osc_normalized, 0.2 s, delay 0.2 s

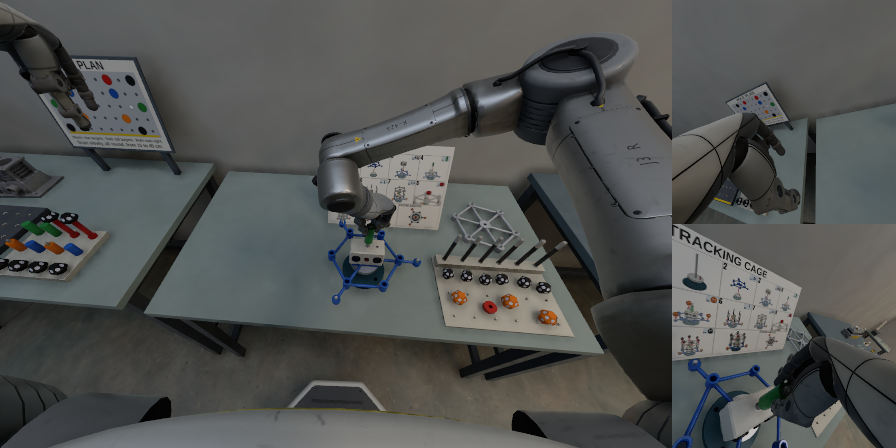R 524 -76 1001, -2 -3 -100, 60 -80 2, 16, tips 16 33 134, 26 65 135, 7 64 135, -11 46 61. L 503 419 1311, 0 0 -100, -87 -49 0, 35, tips 13 -16 134, 16 -87 136, 7 -47 80, -11 -43 71. Base. Camera 133 5 1485, 64 2 -77, 3 -100 0

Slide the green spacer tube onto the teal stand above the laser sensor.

[-0.002, 0.001, -0.042, 0.000, 0.000, 0.000, 0.99, 0.000, 0.000, 0.000, 0.000, 0.000, 0.000, 0.000, 0.000, 0.000, 0.000, 0.000, 0.000, -0.002, -0.001, 0.001, 0.000, 0.000, 0.000, 0.33, 0.000, 0.000, 0.000, 0.000, 0.000, 0.000, 0.000, 0.000, 0.000, 0.000, 0.000, 0.000, 0.000, 0.000, 0.000]
